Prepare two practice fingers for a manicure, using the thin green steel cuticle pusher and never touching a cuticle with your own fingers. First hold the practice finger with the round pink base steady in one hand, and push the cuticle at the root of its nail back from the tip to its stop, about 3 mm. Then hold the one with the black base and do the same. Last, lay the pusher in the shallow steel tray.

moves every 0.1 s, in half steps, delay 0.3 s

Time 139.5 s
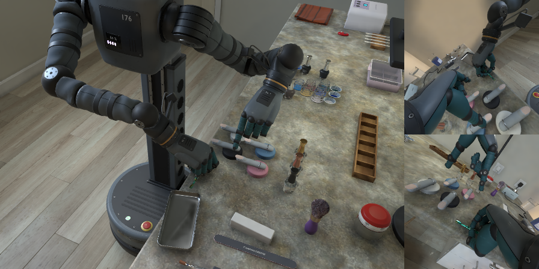C541 R509663399521598507592483464000t517538606i519553608m507545563r490543556l478542551e415616430 L536641411486599503551505586068t515511623i515399625m506457574r490459566l479461560e544628484

Rt500498500i500503500 Lt500489486i500512484
Rt500496500i499504500 Lt501490485i501511485
Rt500493501i499507500m500499505r500500503l500500502 Lt501490488i501510490
Rt500492501i499506499m500498507r500498506l500499504 Lt501488494i501510496
Rt501493501m500498507r500499504l501497505 Lt501490498i501510499
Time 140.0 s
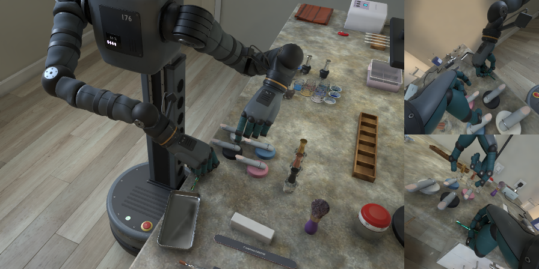C541 R509663399521598507592483464000t517536606i519556608m507545563r490543556l478542551e415616430 L536641411486599503551505586036t515489615i516420614m506457574r490459566l479461560e544628484

Rm500500506r500498505l501498505 Lt501489500i501511500
Rm500501504r500499504l500500503 Lt501493500i501505500
Rm500500502r500498503l500500503 Li501504500
Rm500501502r500500502 Lt500496500i500502500
Rt500499501r500500502 Lt499505499i500503499
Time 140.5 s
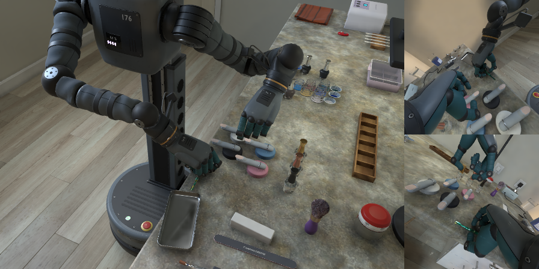C541 R509662399521598507592483464009t517529606i518562608m507543571r490541562l479539557e416616430 L536641411486599503551505586013t517473607i517435608m506457574r490459566l479461560e544628484

Lt500502500i500501500
Lt500501500
Rt500500501l500500501 Lt501496499i501502499m500500499l500500499
Lt500498500i500500501m499500500l501500500
Rt500500501 Li500501500l501500500
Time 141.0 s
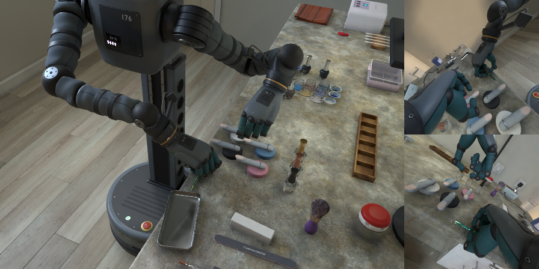C541 R509662399521598507592483464009t518529606i518562608m507544574r490540566l478539559e416616430 L536641411486599503551505586010t517472607i518438607m506457574r490459566l479461560e544628484

Lt500497499i500503499m500500499r500500499l500500499
Rt500500501 Lt500499500i500499500m500500501r500500501l499500500
Lt500499500
Ll500500501
R498500501t500500501
R498498501
R499498504t500500501
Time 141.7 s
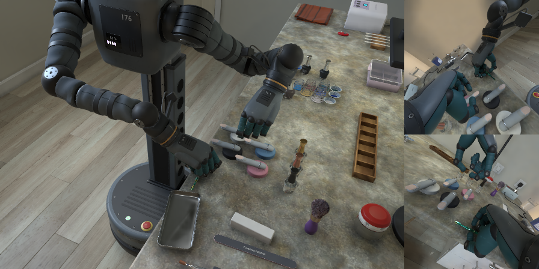C541 R509662399521598507592483464008t518530606i518562608m507544574r490540566l478539560e416616430 L535641412486599503551505586006t517468606i518437608m506457575r490460566l478461559e544628484

R499494504
R499488504
R499482502t500501499 L496498499498506499500
R499478502t500502499 L493498494499514498500
R491470503 L491498489497520495500
R478458504 L489496486497524495500
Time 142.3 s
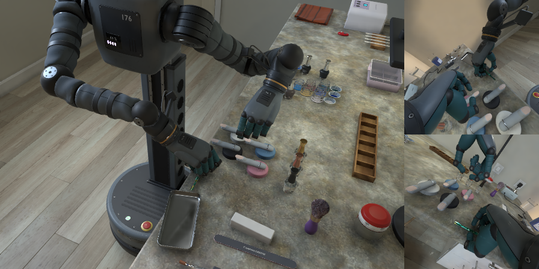C541 R509660399521598507592483464008t518530607i518562608m507544574r490540566l478539560e415615429 L535641411486599503552505585006t517468606i518437608m506457575r490460566l478461560e545628483

R457458504496502499500 L487496486497526495500
R438464505492504493500 L487496486495528494500
R423474506490504491500 L487496488496528493500
R419478505488506490500 L487498488496528493500
R419480505488506490500 L487498486495528494500
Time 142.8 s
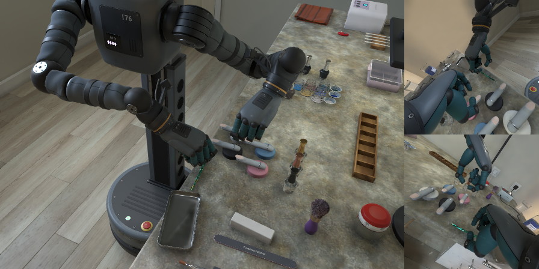C541 R500650400523597503591480463007t518532606i518562608m507544574r490541566l478539560e404612429 L533640407492600503571504570006t517468606i518437608m506457575r490460566l478461560e550626476

R419480505488506490500e418498536 L487500486497528495500
R419480505488506490500 L485502487497526495500
R419480505488506490500 L483504489495526494500
R431484507490506493500 L480504490497528497500
R448488506492504493500 L478506489498528499500
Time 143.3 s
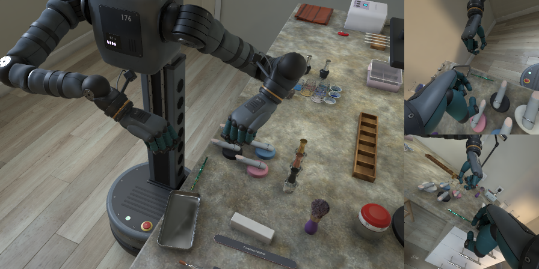C541 R477644400532594490586466461007t518532606i518562608m507544574r490541566l478539560e380613439 L529640403498600501588501548006t517468606i518437608m506457575r490460566l478461560e555624468

R470492504495502496500 L478508489499528502500
R487496500 L476510489499528502500
L476512491499528502500
R499500502 L473512492499528502500
L471512491499528502500
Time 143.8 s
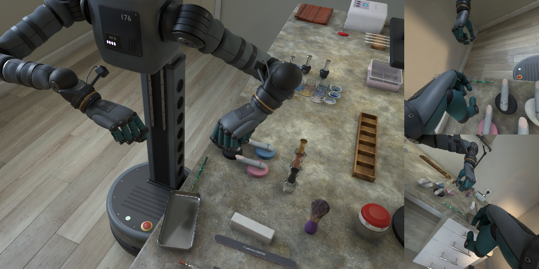C541 R466641400536591482582459460007t518532606i518562608m507544574r490541566l478539560e369613448 L523643399499600500597501523006t517468606i518437608m506457575r490460566l478461560e557621459

L471512493499528502500
L471514493499528502500
L471514491499528502500
L471512491499528502500
L471512491499528502500e508474459
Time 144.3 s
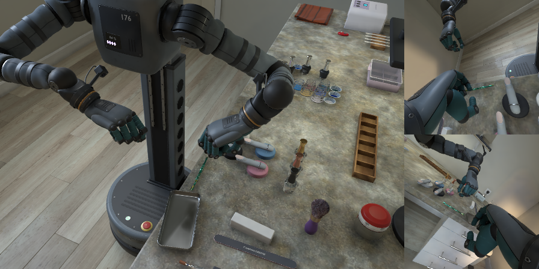C541 R466641400536592482583460460007t518532606i518562608m507544574r490541566l478539560e369613448 L517646396498600501600502498006t517468606i518437608m506457575r490460566l478461560e559619450

L469520491499528502500
L467528490499528502500
L471532491498524501500
L477534493498518501500
L486524498498510499500
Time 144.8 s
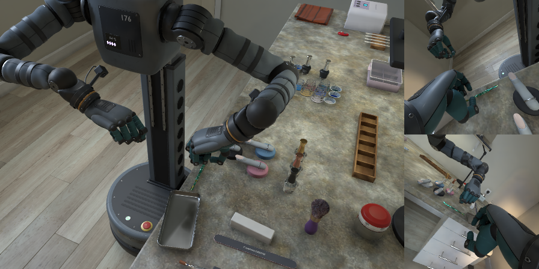C541 R466641400536592482583460460007t518532606i518562608m507544574r490541566l478539560e369613448 L508651393497600502595504470006t517468606i518437608m506457575r490460566l478461560e560612438

hold
L497500503
hold
hold
L501502502499498502500
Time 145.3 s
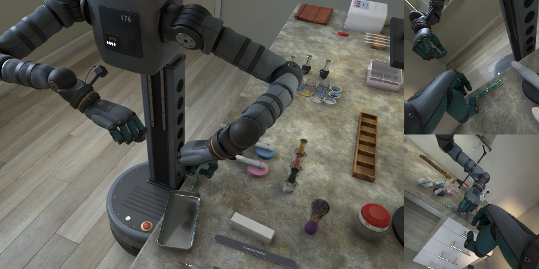C541 R466641400536592482583460460007t518532606i518562608m507544574r490541566l478539560e369613448 L504658392497600502591503459006t517468606i518437608m506457575r490460566l478461560e560609433

L504506501499494502500
L506508502500490500500
L505510504500490500500
L501508502500492500500
L499510502
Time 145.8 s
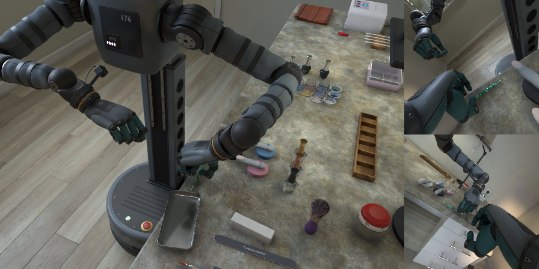C541 R466641400536592482583460460007t518532606i518562608m507544574r490541566l478539560e369613448 L505659391496600501593504462006t517468606i518437608m506457575r490460566l478461560e560611435

L499510502
L499508502
L499506502
L499504504
L499504504
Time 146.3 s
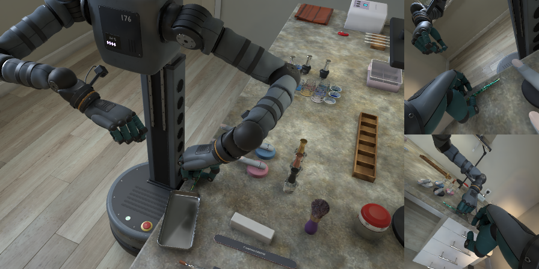C541 R466641400536592482583460460007t518532606i518562608m507544574r490541566l478539560e369613448 L505662391496600501594504467006t517468606i518437608m506457575r490460566l478461560e560612436

L499506504
L499506502
L499498502
Li499500500
hold
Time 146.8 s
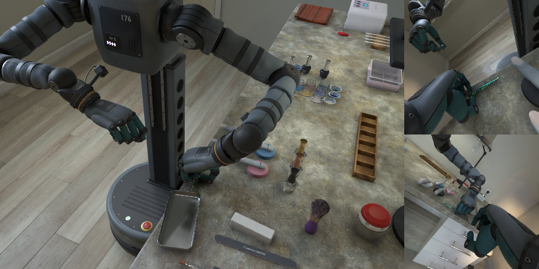C541 R466641400536592482583460460007t518532606i518562608m507544574r490541566l478539560e369613448 L505663391496600501594504467006t517468606i518437608m506457575r490460566l478461560e560613436

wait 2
Lt500500501
Lt500499501i500501500
Lt500495500i501505500
hold
L499502504i501505500
Li500505500
Li500505500
